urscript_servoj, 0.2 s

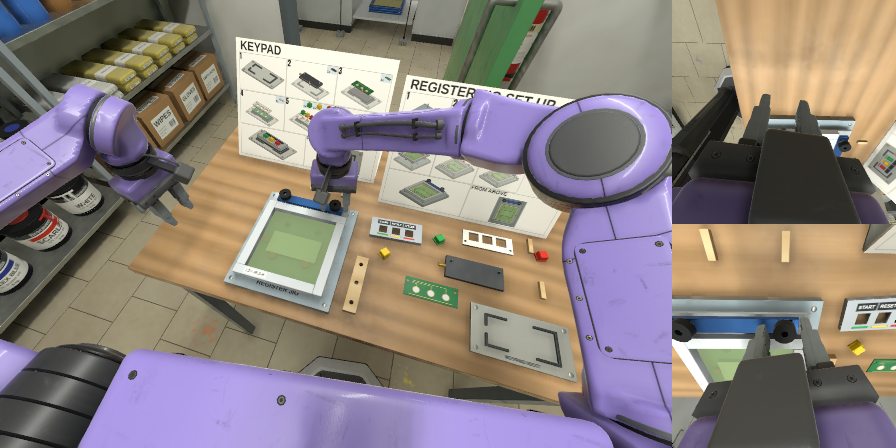R joints 117 -5 53 75 -28 -76 80, 502 66 943, 0 0 -100, 6 -100 0, 42. L joints 163 90 28 124 53 122 -116, 389 375 1012, 0 0 -100, 95 -30 0, 36. Torso joints 748. Base. Head 8 57. Camera 119 10 1450, 54 7 -84, 14 -99 0
servoj([2.0446, -0.0940, 0.9264, 1.3056, -0.4929, -1.3296, 1.3901]) # right
rq_move(140) # right
servoj([2.8399, 1.5721, 0.4824, 2.1619, 0.9315, 2.1333, -2.0160]) # left
rq_move(159) # left
set_torso([0.748])
set_base([0.000, 0.000, 0.0000])
set_head([0.1383, 0.9943])

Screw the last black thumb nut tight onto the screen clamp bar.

servoj([1.9482, -0.0323, 1.0555, 1.3015, -0.6264, -1.4307, 0.8237]) # right
servoj([2.8405, 1.5717, 0.4829, 2.1616, 0.9312, 2.1351, -2.0171]) # left
set_base([0.000, 0.000, 0.0005])
